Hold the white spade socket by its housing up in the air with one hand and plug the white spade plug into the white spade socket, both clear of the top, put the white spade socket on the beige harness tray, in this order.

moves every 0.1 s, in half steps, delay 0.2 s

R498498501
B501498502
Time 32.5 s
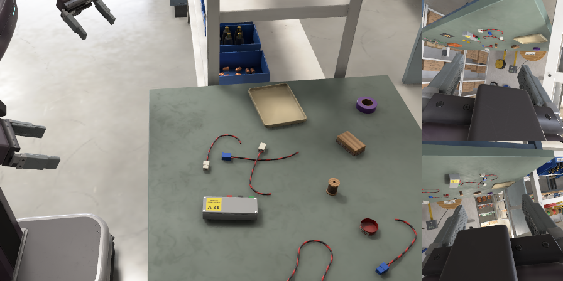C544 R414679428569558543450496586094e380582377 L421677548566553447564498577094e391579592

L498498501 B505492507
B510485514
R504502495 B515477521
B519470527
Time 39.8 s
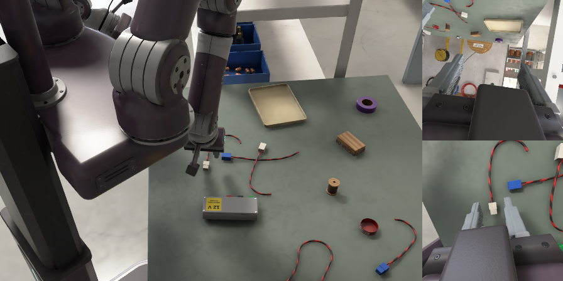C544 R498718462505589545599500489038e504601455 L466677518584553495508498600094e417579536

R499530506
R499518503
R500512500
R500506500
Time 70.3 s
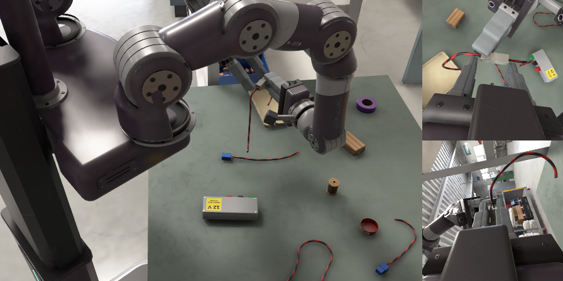C544 R536676485454500589500600500015e549608428 L530677483558570459441501419048e459580491

hold
hold
L499498498500500500491
hold
hold
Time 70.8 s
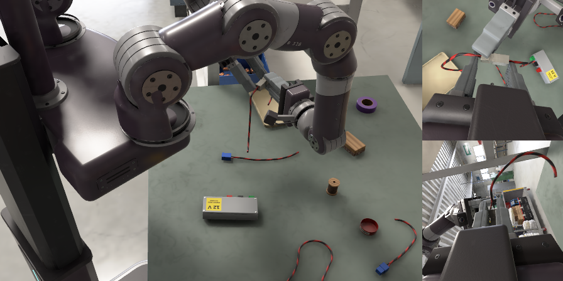C544 R536676485454500589500600499015e549608428 L531677483558570459441501419048e459581491

hold
hold
L500500500500500500507
hold
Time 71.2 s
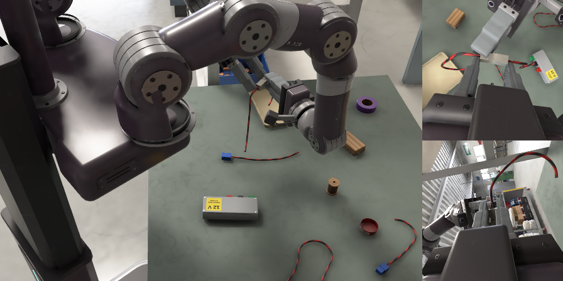C544 R536676485454500589500600499015e549608428 L531677483558570459441501419042e459580491

R496496500500498500500
hold
hold
hold
hold
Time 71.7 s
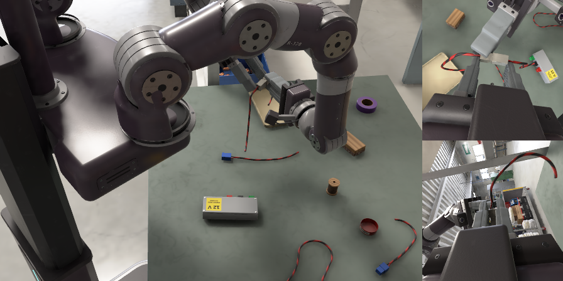C544 R536676485454501589500600499015e549608428 L531677483558570458441501419042e459581491

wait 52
L498498501500498500504
hold
hold
hold
hold
hold
hold
hold
hold
hold
hold
hold
hold
hold
hold
hold
hold
hold
hold
hold
hold
hold
hold
hold
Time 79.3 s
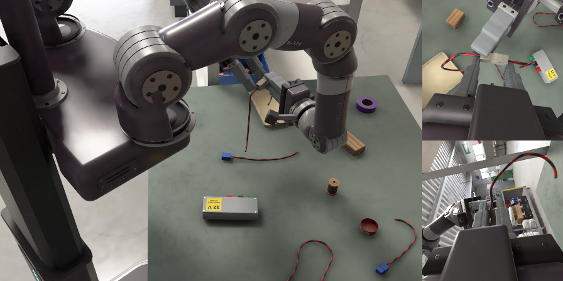C544 R536676485453501589500600499015e549608428 L530677483558570458441501419042e459580491

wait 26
R496498500502500499510
R496498500502500499506
hold
R497498499500502500500
hold
R498498501
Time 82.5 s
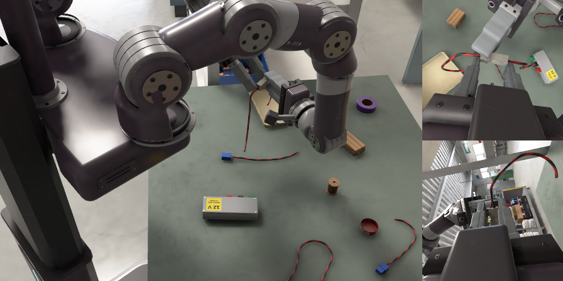C544 R536676485453500588500600500021e549609428 L531677483558570459442501419042e459581491

R499498503500502500500
R503498505502504499500
R504498507502504499500
hold
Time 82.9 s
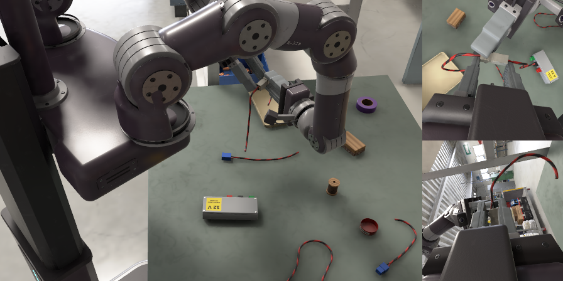C544 R536676485454500589500600500021e549608428 L531677483558570459442501419042e459581491

hold
R497498499500500500492
hold
hold
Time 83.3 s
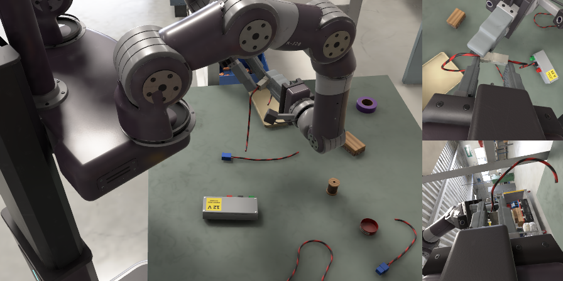C544 R537676486456500590500600500021e549609429 L531677483558570459442501419042e459580491

R497498499500500500492
R497498499500500500492
R497498499500500500492
hold
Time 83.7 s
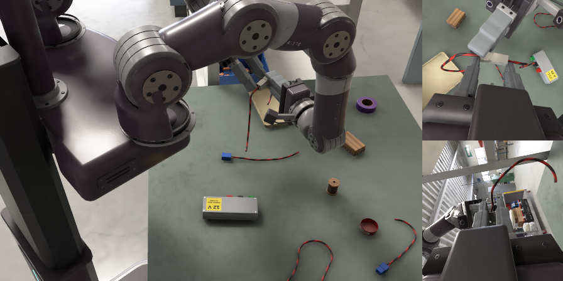C544 R537676486456500590500600500015e549609429 L531677483558570459442501419042e459580491

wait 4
R496498500
hold
hold
L497498499499500498490
L498498501
R496498498
L502496503
R493498497500498500500 L503496505502498499500
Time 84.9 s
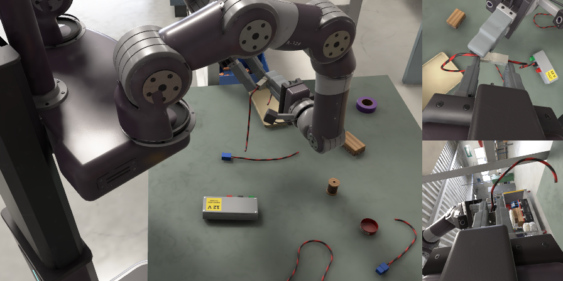C544 R537676486456500590500600500015e549609429 L531677483559570459442501419042e459581491

R492500495 L504496507
R488500493500496500500 L505494508502496499500
L506494510
R487500491 L508492512502494496500
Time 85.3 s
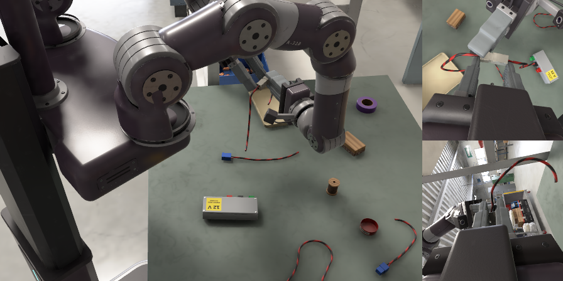C544 R537676487456500590500600500015e549609429 L531677483558570458441501419041e459581491

R486500490498494501500 L510492512
L510492512502494496461
R487502491
hold
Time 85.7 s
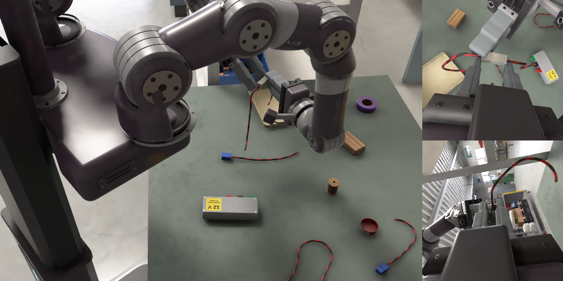C544 R537676486456500590501600500015e549608428 L531677483559570459441501419038e459581491

hold
hold
hold
hold
hold
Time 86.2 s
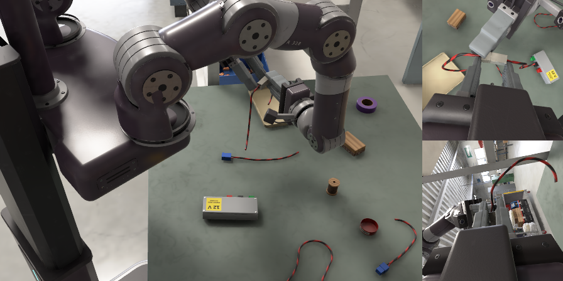C544 R537676486456500590500600500015e549609428 L531677483559570459441501419038e459581491

hold
hold
hold
hold
hold
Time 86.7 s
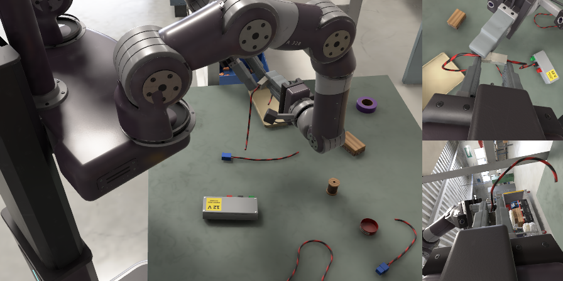C544 R537676486456500590500600500015e549609428 L531677483559570459441501419038e459581491

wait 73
R488500493500496500500 L505494508502496499500
R492500495 L503496505
R493500497500498500500 L499498503500498500500
R497498499500500500500 L497498499500500500514
hold
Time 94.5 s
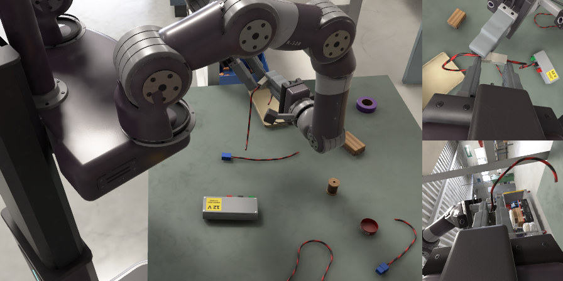C544 R537676486456500590500600500015e549609429 L531677483559570459442501419038e459580491

hold
hold
hold
L496496500
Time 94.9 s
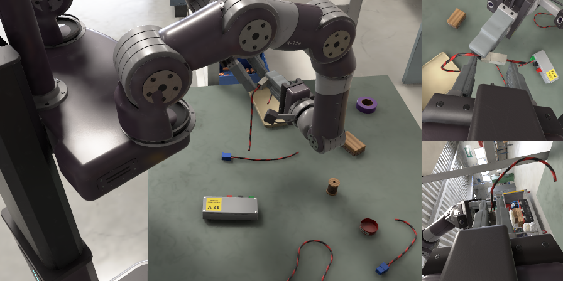C544 R537676486456500590500600500015e549609429 L531677483558570459441501419052e459580491

L492492503
R496498500499500498500 L481482512
R498500504498500497500 L472470520
R499508513495498489500 L468472525
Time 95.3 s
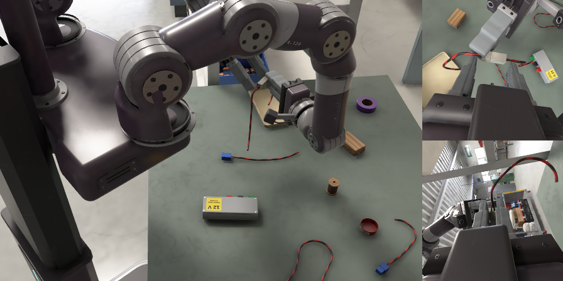C544 R537676486456500590500600500015e549609429 L530676484558570459442501419052e459580491

R503516524489496479500 L468482525503498501500
R506522536482492469500 L470496527507496503500
R509530544475490461500 L469504529508496502500
R511534547472490456500 L468506532510496501500
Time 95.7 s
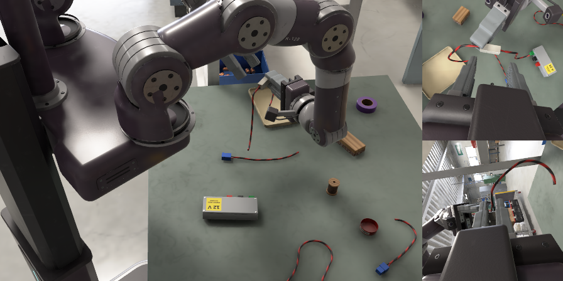C544 R538679490454510589511599495015e548607431 L524671489559571461443502418052e454575493

R511534547473490453500 L466504531511494502500
R513532546474490452500 L464504530509494504500e487488506
R515530545474490452500e483478522 L464502530509494504500e492484510
R515532545473492453500e478486521 L464502530511494502500e489484509
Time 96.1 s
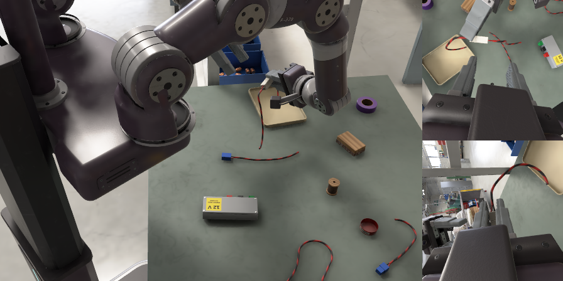C544 R541686500455540580543588480015e544600439 L517673496559574468446507416052e450573493

R515532545472492452500e472488520 L464500530511494502500e487484506
R512528545473492451500e471490521 L464498530509492504500e488484508
R512526542473492451500 L464498530510494505500
R512526542475492450500 L463498531510494505500
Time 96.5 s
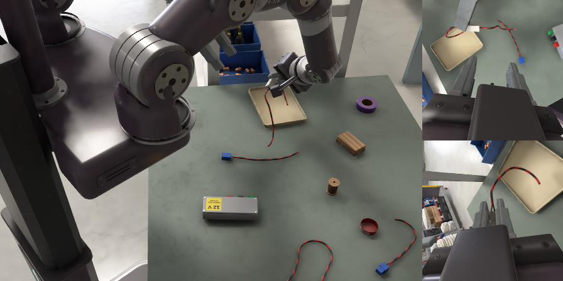C544 R544693509466564569568568471015e536596447 L511673502559577476449512415052e447569495

R513528539476492451500 L462496529509494506500
R512526537478494450500 L464494530509494506500
R512522533480494451500 L467494526509494506500
R506516525486496459500 L471496521508496505500
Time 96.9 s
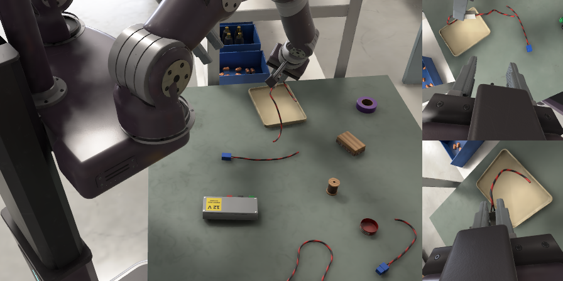C544 R548700519492585552590529467015e527594457 L502673510557581485453516413052e444566496

R504510517491498470500 L478496514507498503500
R503506508494498483500 L487496506504498502500
hold
L499498498501500502500
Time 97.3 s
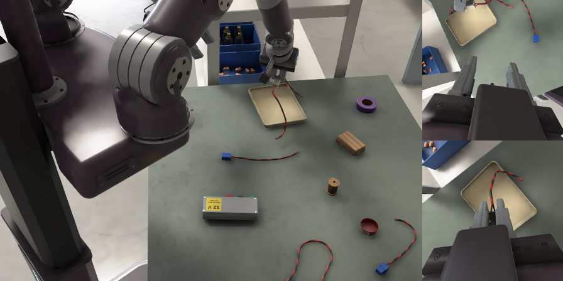C544 R549703525514589543595501468015e519595464 L497672514555583490455520413052e440564496

R498500497
hold
hold
L499498498
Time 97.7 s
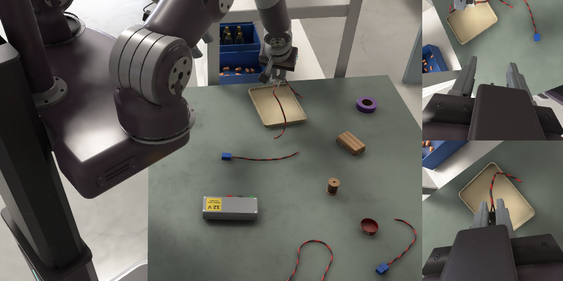C544 R550703525515589543595499469015e519595466 L497672515554583491455520413052e440563496

hold
R498500494
R500500493
hold
hold
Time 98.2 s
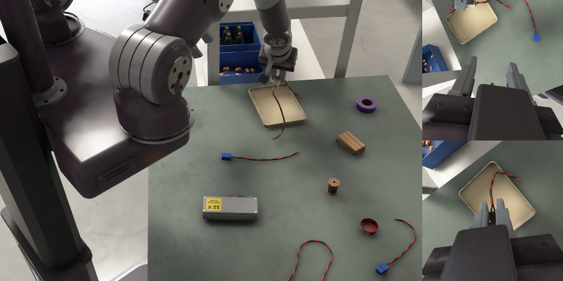C544 R549703525515589543595500468015e519595465 L497672515554583491455520413052e440563496

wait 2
R499510498
R502526499
R504550502
R505566504
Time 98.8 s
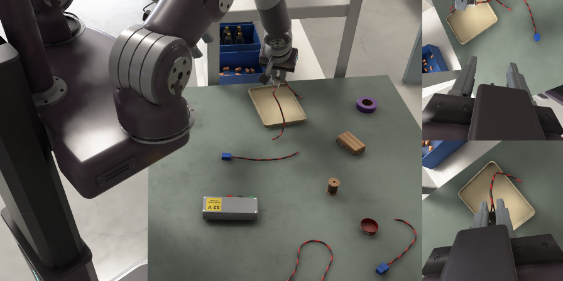C544 R550704525515589543595500469015e519596465 L496672515554583491455520413052e440563496

R505576504
R506572506
R505556504
R503538501
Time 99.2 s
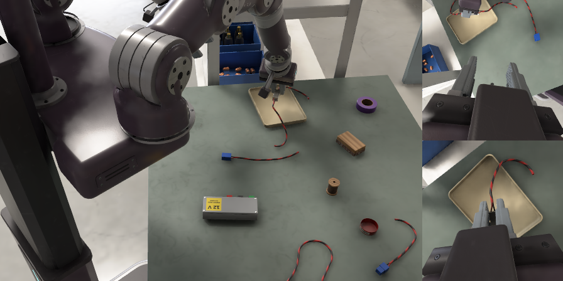C544 R550716525514589542595500469015e520609467 L497672515554583491455520413052e440563496

R502522499
R500512500
R499504498
hold
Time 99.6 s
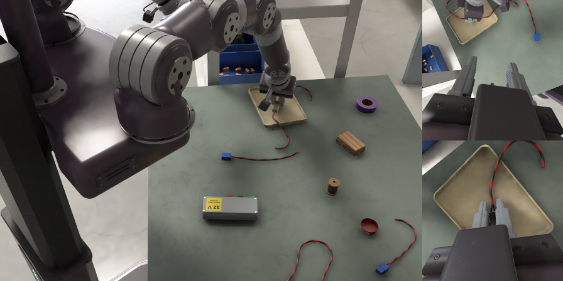C544 R551727526514589543595500469015e520620467 L496672515554583491455520413052e440563496

hold
hold
R498500497500500500510
R498500497500500500505
hold
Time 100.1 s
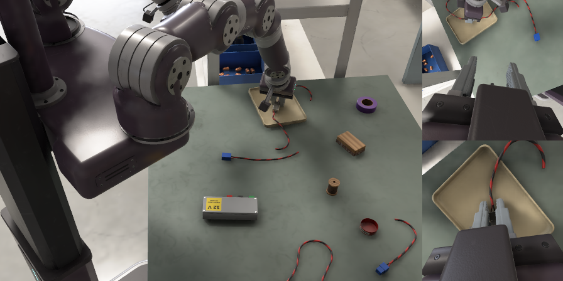C544 R552728527515589543595499469015e520620467 L496672515554583491455520413052e440563496

hold
R498498497500502500510
hold
hold
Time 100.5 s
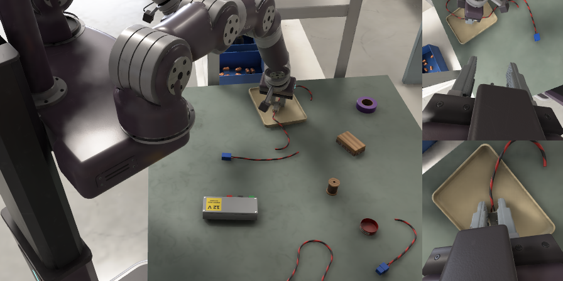C544 R551728527515589543595499469020e520620467 L497672515554583491455520413052e440563496

hold
R500496496
R498484494
R496470490
R492446484
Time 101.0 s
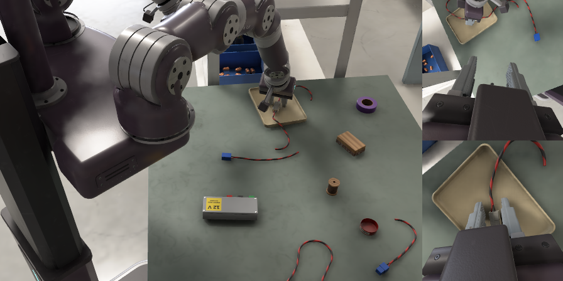C544 R551728526515589542595499468030e520620467 L497672515554583491455520413052e440563496

R487428473
R479420459
R472420449500498500500
R469424444
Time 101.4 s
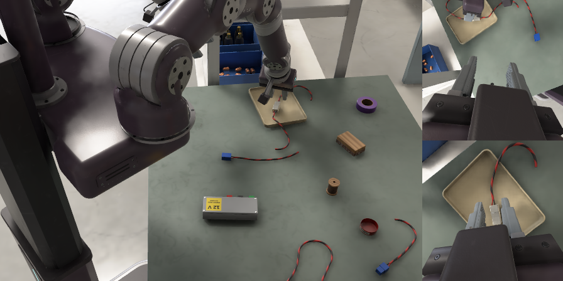C544 R551720525515589543595499468030e519609465 L497672515554583491455520413052e440563496

R467432445
R473452458
R483472473
R491488487
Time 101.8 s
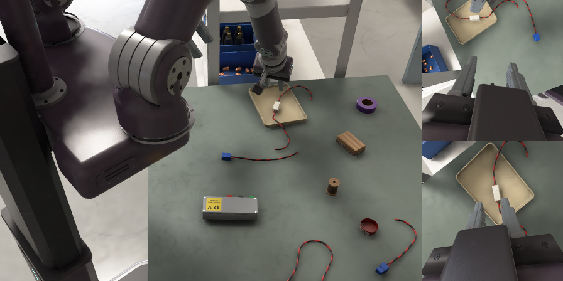C544 R545702513516589543595499468030e514593455 L496672514554583491455520413052e440563496

hold
hold
hold
hold
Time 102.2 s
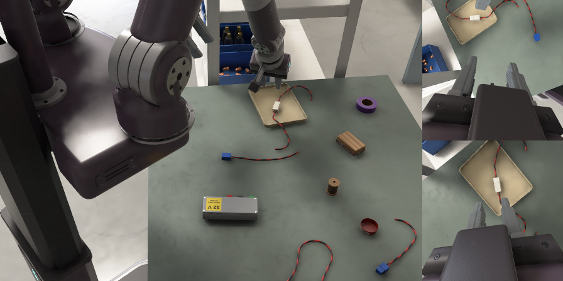C544 R543698510515589543595499468030e512589452 L497672515554583491455520413052e440563496

hold
R499496498
hold
hold
R497498499
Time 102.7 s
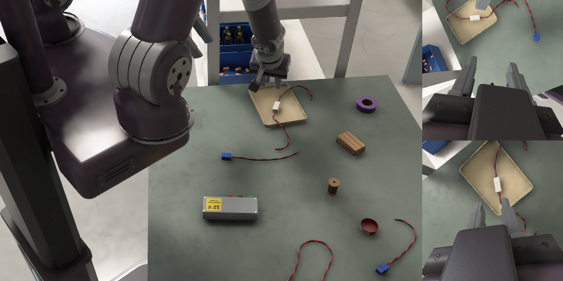C544 R542698510515589543595499468030e512588453 L496672514554583491455520413052e440563496

hold
hold
hold
hold
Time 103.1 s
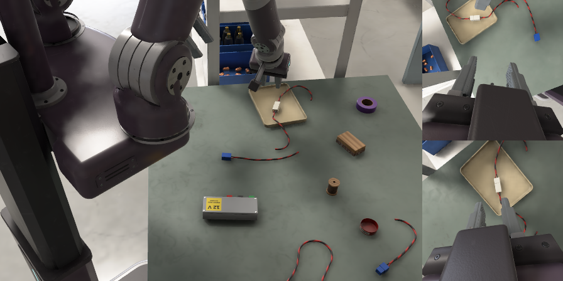C544 R542698510515589543595499468030e512588453 L497672515554583491455520413052e440563496

hold
hold
hold
hold
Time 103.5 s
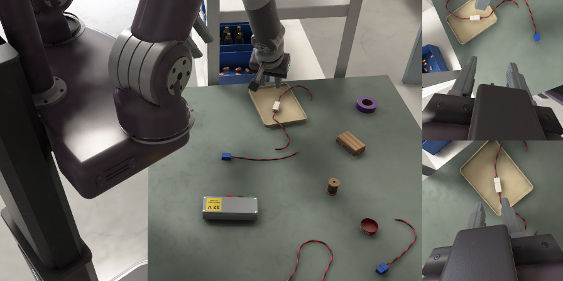C544 R542698510515589543595499468030e512588453 L497672515554583491455520413052e440563496

hold
hold
hold
hold
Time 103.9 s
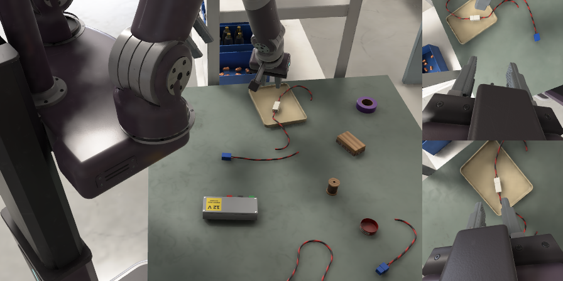C544 R542698510515589543595499468030e512588453 L497672515554583491455520413052e440563496

done
